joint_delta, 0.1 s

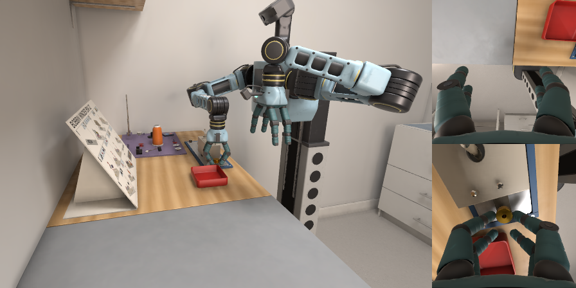R joints 71 10 -91 104 -109 91 110, 335 52 34, 0 0 -100, -97 26 0, 26, tips 18 -21 131, 19 21 131, -19 19 131, -19 -19 131. L joints 97 103 -75 138 -74 106 -54, 285 361 219, 0 0 -100, 0 -100 0, 112, tips 19 66 131, 19 -66 131, -19 -66 131, -19 66 131. Torso joints 679. Base. Camera 658 1001 406, -30 -91 -29, -95 31 2

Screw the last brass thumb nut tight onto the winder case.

R532503468526522472144503t500499500i500501500m500504500r500496501 L500500500500500500501500 B500500500
